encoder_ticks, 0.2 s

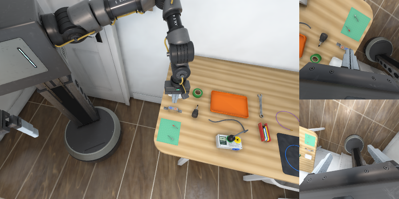R joints 153 -11 -132 90 -27 61 -157, 456 36 490, 0 0 -100, 0 -100 0, 110. L joints -18 105 -9 107 -51 6 -92, 377 593 178, 15 -5 -99, -38 -92 -1, 1. Torso joints 856. Camera 692 318 893, -45 19 -87, 40 92 0
3788,1923,543,3072,1738,2742,264,110,1843,3247,1947,3264,1471,2120,1006,1,856

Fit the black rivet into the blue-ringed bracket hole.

3788,1924,541,3072,1739,2741,262,110,2021,3248,1707,3297,1623,2087,1054,0,857
